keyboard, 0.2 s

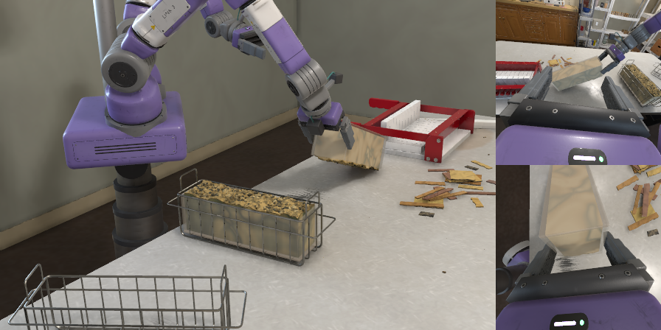R 185 469 1413, 32 80 51, 85 0 -53, 90. L 63 297 1721, 70 25 -67, -70 7 -71, 94. Camera 629, -1 35 94, 100 4 0

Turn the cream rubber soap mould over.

R> d15 r32 w23 k4 j3 x10
